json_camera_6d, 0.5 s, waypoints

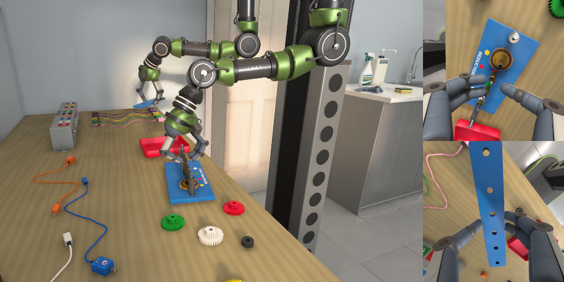R -268 -179 1175, 0 94 33, 96 10 -26, 33, tips 0 -26 145, 12 25 146, -12 25 146. L -69 57 737, 8 92 38, -85 26 -45, 22, tips 0 19 129, 12 -19 131, -12 -19 131. Base. Camera 374, 2 -94 -33
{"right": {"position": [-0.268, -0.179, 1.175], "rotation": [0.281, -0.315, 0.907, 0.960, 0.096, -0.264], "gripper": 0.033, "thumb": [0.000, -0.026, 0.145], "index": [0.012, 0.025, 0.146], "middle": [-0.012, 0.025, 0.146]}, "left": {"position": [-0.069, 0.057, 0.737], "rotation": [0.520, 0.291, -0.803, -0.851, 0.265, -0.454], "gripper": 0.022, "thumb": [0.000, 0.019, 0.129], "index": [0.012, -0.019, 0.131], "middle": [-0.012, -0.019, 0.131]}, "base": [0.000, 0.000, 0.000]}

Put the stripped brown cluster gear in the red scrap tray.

{"right": {"position": [-0.268, -0.179, 1.175], "rotation": [0.281, -0.315, 0.907, 0.960, 0.096, -0.264], "gripper": 0.019, "thumb": [0.000, -0.006, 0.138], "index": [0.012, 0.008, 0.141], "middle": [-0.012, 0.009, 0.141]}, "left": {"position": [-0.062, 0.102, 0.719], "rotation": [0.589, 0.282, -0.757, -0.807, 0.256, -0.532], "gripper": 0.026, "thumb": [0.000, 0.022, 0.130], "index": [0.012, -0.022, 0.131], "middle": [-0.012, -0.022, 0.131]}, "base": [0.000, 0.000, 0.000]}
